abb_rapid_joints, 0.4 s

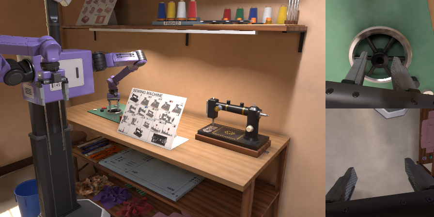R joints 151 58 49 129 -28 -101 89, 368 -211 1154, 0 0 -100, 0 100 0, 94. L joints 103 73 -67 110 117 -65 -27, -148 536 841, 0 0 -100, -64 -77 0, 47. Torso joints 825. Base. Camera 1399 -762 1445, -61 74 -29, 77 64 1
T_ROB_R: MoveAbsJ [151.3,58.3,48.9,129.3,-27.7,-101.5,89.5], vmax, fine, tool0;
T_ROB_R: g_MoveTo 94.0;
T_ROB_L: MoveAbsJ [103.1,73.4,-67.4,109.7,117.0,-65.4,-27.4], vmax, fine, tool0;
T_ROB_L: g_MoveTo 47.3;
Set_torso [824.8];
Set_base [0.0,0.0,0.0];

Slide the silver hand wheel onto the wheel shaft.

T_ROB_L: MoveAbsJ [103.2,74.1,-66.8,109.3,117.3,-64.7,-28.2], vmax, fine, tool0;
T_ROB_L: g_MoveTo 7.3;
